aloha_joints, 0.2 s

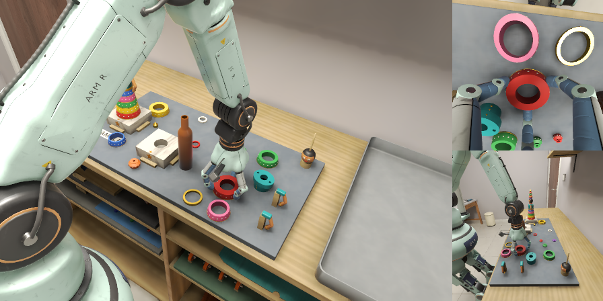R joints 12 34 116 5 22 -83, 412 -94 36, 1 0 -100, 40 91 1, 67, tips 0 -41 146, 36 21 146, -36 21 146. Torso joints 286. Base. Camera -107 -354 678, 66 35 -67, 52 -85 7
[0.213, 0.589, 2.031, 0.080, 0.393, -1.440, 0.47, 0.000, -0.041, 0.146, 0.036, 0.021, 0.146, -0.036, 0.021, 0.146, 0.286, 0.000, 0.000, 0.000]

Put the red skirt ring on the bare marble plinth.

[0.213, 0.579, 2.033, 0.078, 0.400, -1.439, 0.37, 0.000, -0.021, 0.141, 0.011, 0.007, 0.138, -0.011, 0.007, 0.138, 0.286, 0.000, 0.000, 0.000]
